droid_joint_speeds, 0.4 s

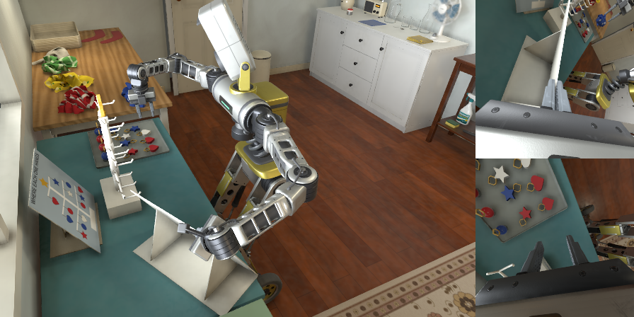R joints 81 75 -70 117 94 -107 -34, 351 -346 252, -9 -5 -99, -97 25 7, 45. L joints 88 82 -93 68 -37 97 118, 390 435 259, 1 -79 -61, -76 -40 51, 3. Torso joints 379. Base. Camera 612 1111 1026, -37 -73 -58, -90 43 2

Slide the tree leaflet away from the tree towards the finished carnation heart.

[0.00, 0.00, 0.00, 0.00, 0.00, 0.00, 0.00, 0.59, -0.02, 0.33, 0.03, 0.37, 0.01, -0.43, 0.35, 0.97, 0.000, 0.000, 0.000, 0.000]
